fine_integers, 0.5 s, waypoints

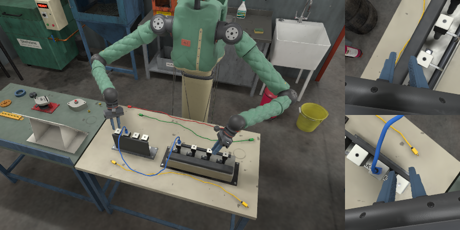R 744 -333 1086, 39 18 -90, 73 -65 19, 25. L 749 280 1080, 44 -42 -80, -89 -28 -34, 25. Base. Camera 1519 292 2147, -66 -22 -72, -29 96 -2
74381,-33265,108576,27681,13057,6996,2463,74909,28043,108046,22743,-18480,9853,2478,0,0,0

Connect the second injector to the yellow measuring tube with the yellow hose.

84851,-33791,103545,25390,15874,898,2463,84055,41172,104512,21860,-24699,3871,2478,15,-12,0
